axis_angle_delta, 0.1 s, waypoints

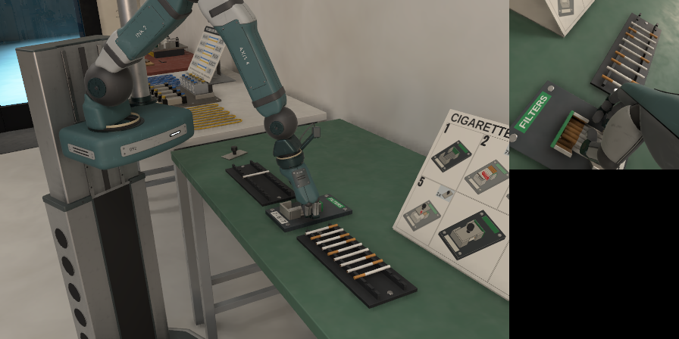R 483 221 29, -31 44 -85, 75 -43 -50, 5, tips 17 33 106, 18 63 109, 6 44 74. Base. Camera 1107 -672 590, -61 69 -38, 76 64 -6

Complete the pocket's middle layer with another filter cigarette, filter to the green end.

position: 0.2 -0.1 1.4; gripper: 0.4; thumb: 0.0 -0.1 0.0; index: 0.0 -0.2 -0.1; middle: 0.0 0.0 0.0
base: 0.0 0.0 0.0
